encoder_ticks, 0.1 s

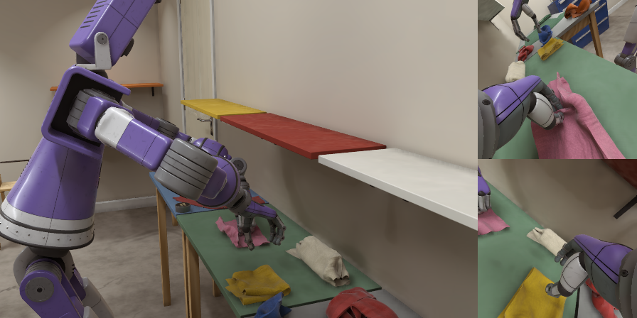R joints 81 62 -97 123 17 -55 79, 445 -189 114, 10 1 -99, 98 14 10, 51, tips 16 14 124, 21 79 125, 4 80 125, -12 80 122. L joints 77 34 -87 60 115 -54 -85, 497 142 15, 0 2 -100, 4 100 2, 4, tips 16 -39 122, 21 -57 124, 4 -59 124, -13 -56 121. Torso joints 491. Base. Camera 17 -1287 605, 31 93 -22, 95 -32 -2
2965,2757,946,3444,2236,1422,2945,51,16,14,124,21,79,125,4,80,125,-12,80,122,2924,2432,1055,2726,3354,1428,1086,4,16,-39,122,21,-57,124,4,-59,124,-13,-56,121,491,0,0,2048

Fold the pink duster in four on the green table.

2966,2757,946,3444,2237,1421,2945,50,15,13,124,21,78,125,4,80,125,-12,80,122,2923,2431,1054,2723,3353,1429,1084,0,16,-44,121,20,-53,123,4,-57,124,-13,-54,121,490,0,0,2048
